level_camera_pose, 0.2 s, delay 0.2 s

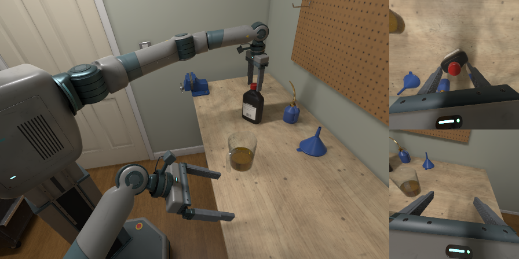R 25 513 340, 84 53 13, 16 0 -99, 128. L 259 499 961, 0 100 0, -30 0 95, 76. Camera 718, -7 62 78, 99 11 0
R506628335584553513516500401128 L565625490500600500470500595076

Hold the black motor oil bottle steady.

L560610488507600504465499594076
